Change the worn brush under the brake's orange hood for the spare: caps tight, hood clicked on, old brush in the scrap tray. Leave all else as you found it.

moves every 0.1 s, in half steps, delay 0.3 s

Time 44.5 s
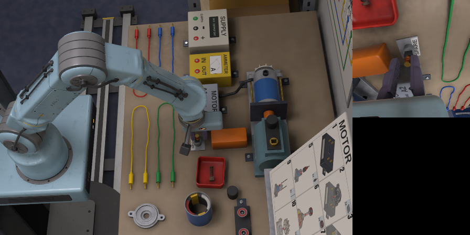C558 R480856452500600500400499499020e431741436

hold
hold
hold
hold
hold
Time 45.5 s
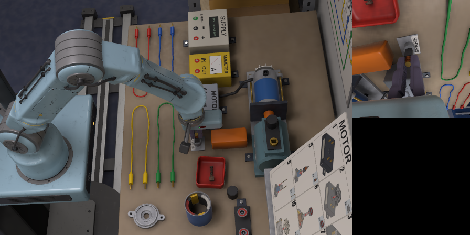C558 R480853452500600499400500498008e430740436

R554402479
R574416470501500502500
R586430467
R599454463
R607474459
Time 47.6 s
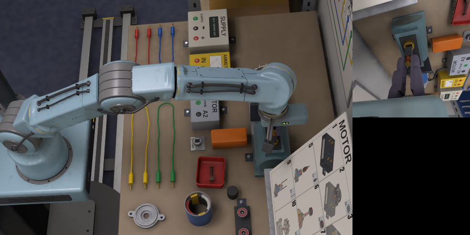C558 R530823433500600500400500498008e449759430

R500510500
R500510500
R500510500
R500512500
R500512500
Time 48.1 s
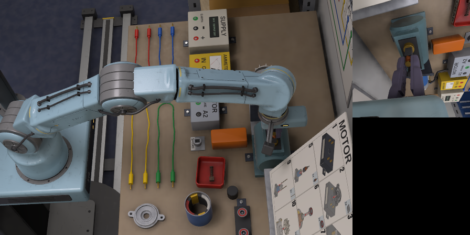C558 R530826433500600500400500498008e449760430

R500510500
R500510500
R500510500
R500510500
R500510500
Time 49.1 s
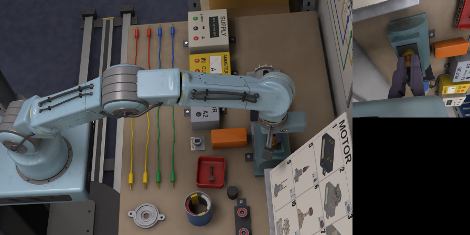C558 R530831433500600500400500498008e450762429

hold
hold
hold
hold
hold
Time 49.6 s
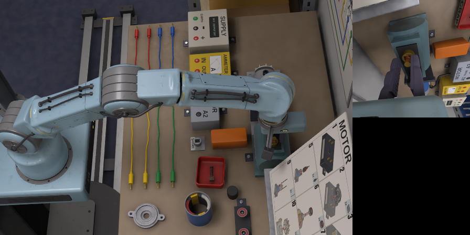C558 R530832433500600500400500498018e450761429

R497498499
R495492498
R496474500
R492460497500500500520
R470454479500498500500
R443458454500492500500
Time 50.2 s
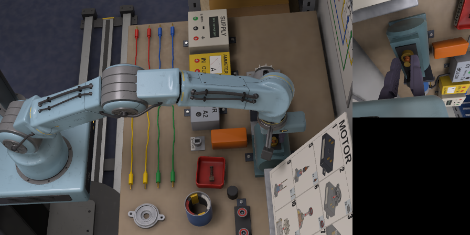C558 R530831433500600500400500498018e450761429

R419472434500478500500e427440452
R406498427500464500500
R408526426501454502500
R417552435499448503500
R446582455499450503500
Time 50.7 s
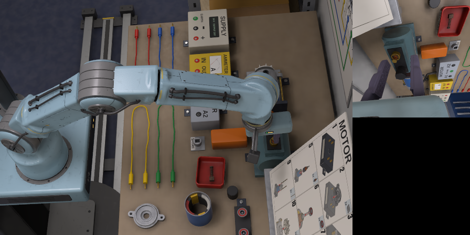C558 R518821424501600500400501490038e438750423

R472598478500458500500
R490598493500472500500
R497580499500484500500
R500560500
R500542500
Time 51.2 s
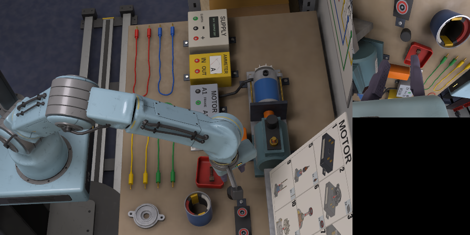C558 R500837410500600500414500448038e428746411

R500520500
hold
hold
hold
R500516500
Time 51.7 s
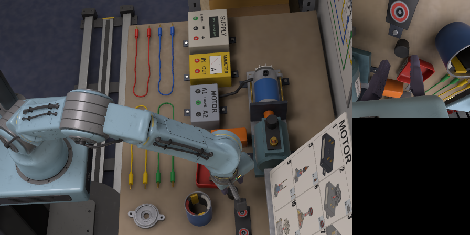C558 R500852410500600500418500442038e434752408

R501534502
R504546503
R504546503
R504532503
R505512502
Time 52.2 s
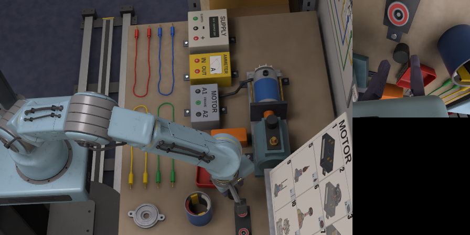C558 R500857410500600500418500443038e435754407

hold
R500500500
R500500500500500500477
hold
hold
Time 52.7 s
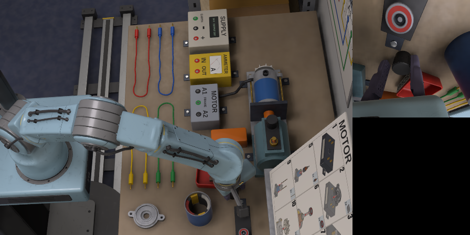C558 R501863410500600500418500443038e439758407

hold
hold
hold
hold
hold
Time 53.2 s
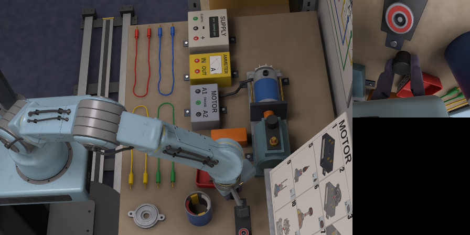C558 R501863410500600500418500443027e439758407

R500468500
R500434500
R498404501
R501392502
R507384506501506502500
R518384514501514502500
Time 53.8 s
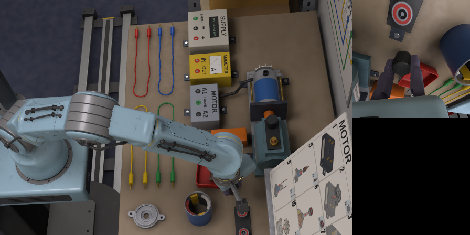C558 R501853410500600500418500442027e436754408

R539404532500522500500
R562426548500528500500
R576458559500530500500
R580486562500526500500
R573500557500520500500
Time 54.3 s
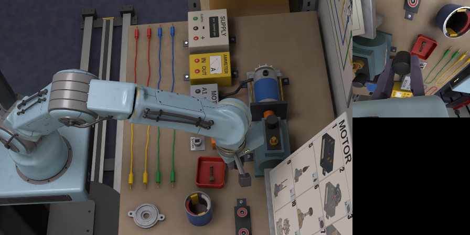C558 R507824415500600500412500453027e429745415

R559506546499514498500
R541510532499508498500
R527514520
R515510508
hold
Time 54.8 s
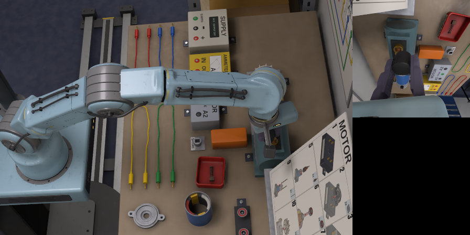C558 R525821430500600500404500471027e444755425

R500500500
hold
R500502500
R500514500
R500528500
R500534500
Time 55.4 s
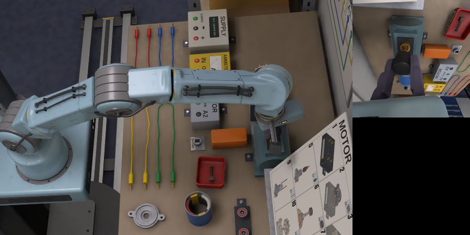C558 R528822432500600500404500472027e447758427

R500534500
R500528500
R500520500
R500514500
hold
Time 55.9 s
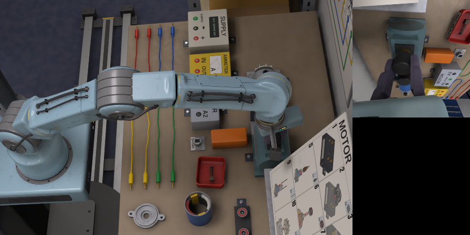C558 R528830432500600500404500472027e448760426

hold
R502506504500544500500
R500504509502586499500
R502504510502602499500
R505504511501604497500
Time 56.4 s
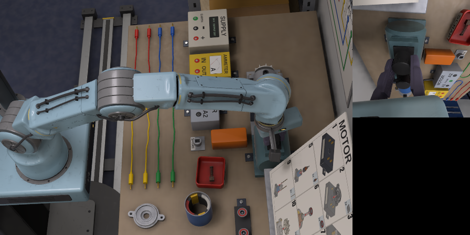C558 R528831432500600500403500476027e449760426

R507504510501604497500
R509502509501606497500
R510502507501608497500
R511502504501608497500
R512502503499608498500
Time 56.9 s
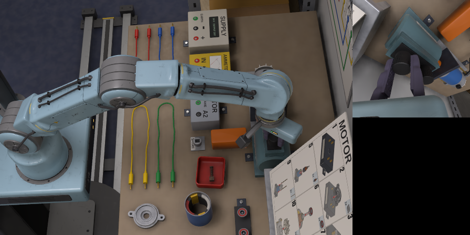C558 R529831435499600500424500565027e450759433

R513502500499610498500
R513502499499612498500
R511502495499614498500e508510516
R510502493499612498500
R509502491499614498500
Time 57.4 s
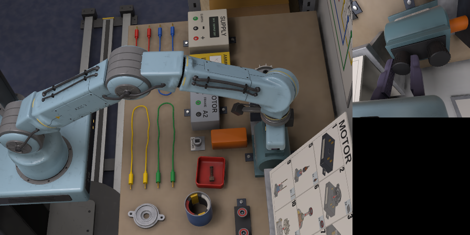C558 R532831436499600500517500599027e452762440

R507502490499614498500
R504502489499614498500
R501502488499614498500
R499502487499614498500
R497502488499612498500
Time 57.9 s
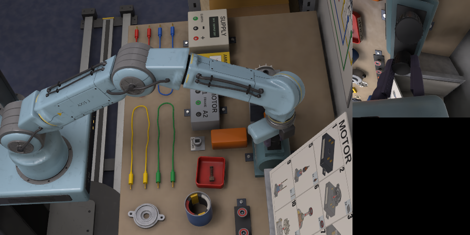C558 R535832433499600501594500533027e455765445

R495502489499612498500
R491502491499612498500
R490502493499614498500
R489502496499612498500
R490502498499596498500
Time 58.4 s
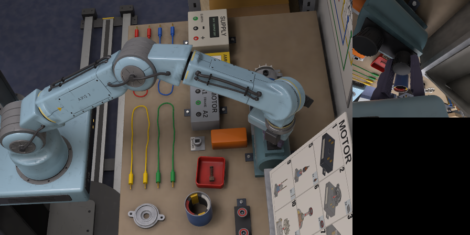C558 R534832430500600501574501433027e456767450

R496502500499552498500
hold
R500500500499502498500
hold
hold
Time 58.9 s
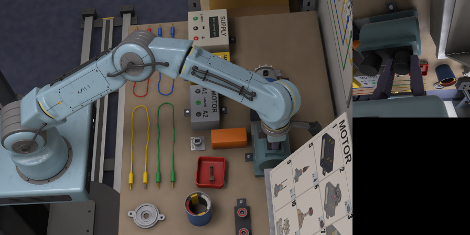C558 R531832429500600501508501400027e456767456

R502500499497500499510
R502500499497500499507
hold
R500500500
R503500501500482500500
R509500500500440500500
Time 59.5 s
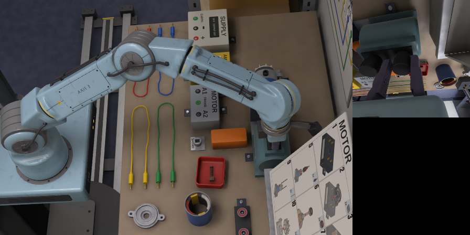C558 R532832429500600500508500400034e456767457

R513498500500404500500
R513498505501392502500
R513500509499390503500
R510502513498390501500
R507500515500388500500
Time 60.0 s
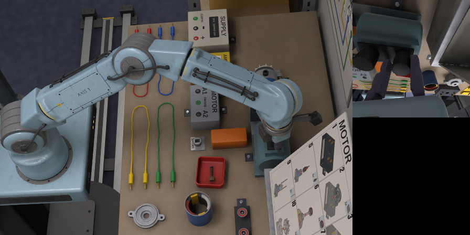C558 R533832429500600500547500412034e456767453

R502498514500388500500
R500500515499390503500
R496500515499390503500
R493502514500390500500
R490500511500390500500
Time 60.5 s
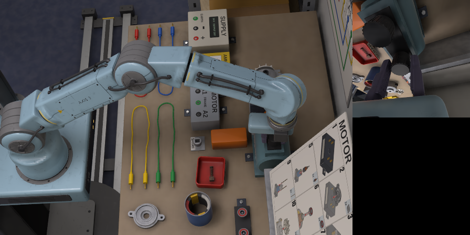C558 R535832432500600500600500498034e456767447

R490500511499390503500
R486500509499390503500
R485500505500390500500
R485500500500390500500
R486500498500390500500
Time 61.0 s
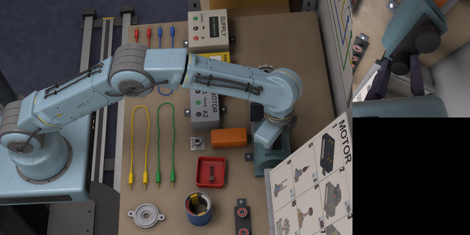C558 R534832436500600500551500586034e454764443

R485500496498390501500
R485500492498394501500
R489500490501396502500
R491500486501396502500
R494500487500394500500
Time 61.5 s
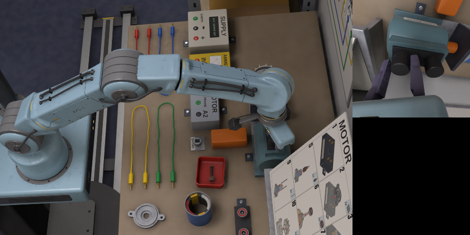C558 R529832436500600500450500587034e450759437

R499500487500398500500
R502502486498402501500
R504502489498430501500
R503500496500466500481
R502500499
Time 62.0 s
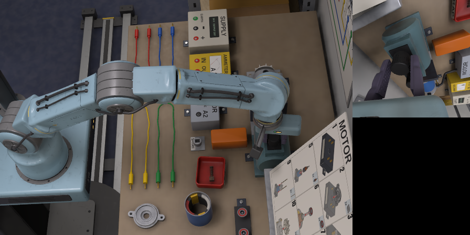C558 R527832433500600500400500506034e448759429

hold
hold
hold
hold
R501500502501502502500
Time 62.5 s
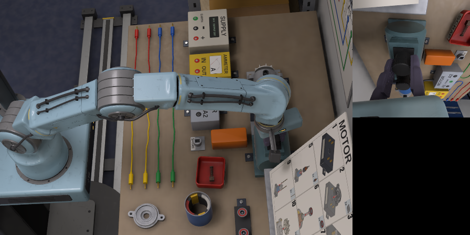C558 R528832431500600500404500472028e448760426

R500500504500534500500
R500500509502576499500
R501500513502598499500e501496517
R503500512501600497500
R505500511501602497500
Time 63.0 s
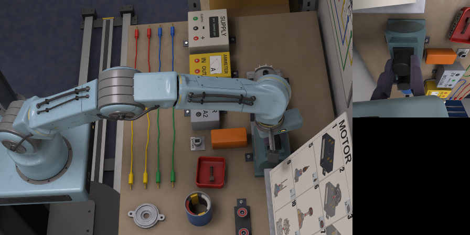C558 R528832432500600500402500482027e449760427

R509500509501606497500
R511500508501606497500
R511500506499606498500
R513500505499610498500
R513500500499612498500
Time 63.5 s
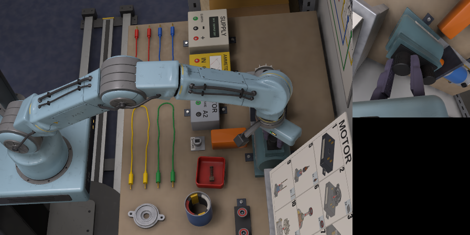C558 R529832435499600500430500571027e450759434

R514498498499610498500
R514498496499610498500
R512498492499612498500
R511498490499612498500
R508498489499610498500
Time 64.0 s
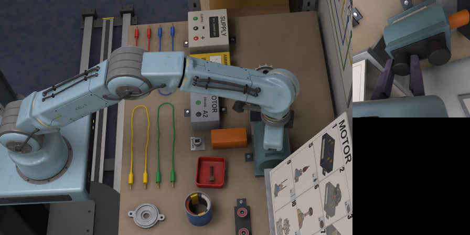C558 R532832436499600501526500597027e453762441

R506498489499610498500
R503498488499612498500
R500498487499610498500
R496498486499610498500
R494498487499612498500
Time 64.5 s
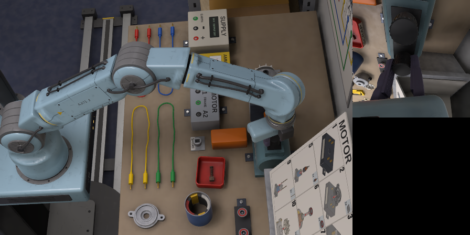C558 R535832433499600501597500524027e455766446

R491498491499612498500
R489498492499612498500
R489498494499612498500
R489498496499596498500
R493498499500554500500
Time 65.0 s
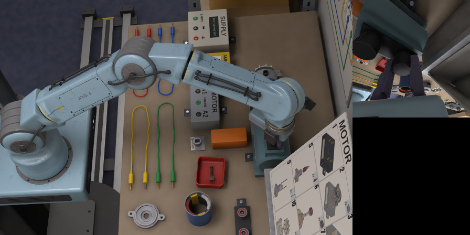C558 R534832430500600501568501427027e456767452

R497498499498518501500
hold
hold
hold
hold
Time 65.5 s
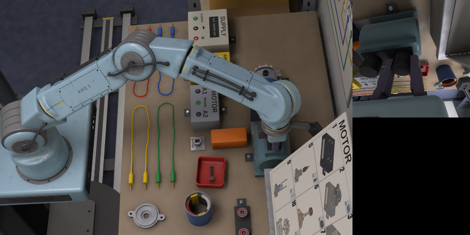C558 R532832429500600500508500400027e456767457

R498496501
hold
hold
R498496501500500500510
R499496498500500500507
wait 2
R502502499498486501500
R509500500498444501500
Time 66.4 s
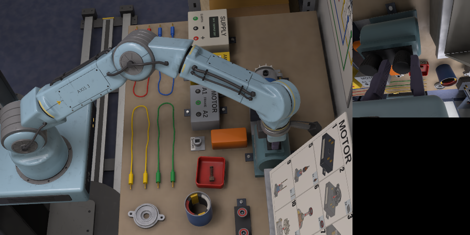C558 R532831429500600501507501400035e456767457

R513500500500406500500
R512500503500390500500
R512500508500388500500
R510500513499388503500
R507500515499390503500
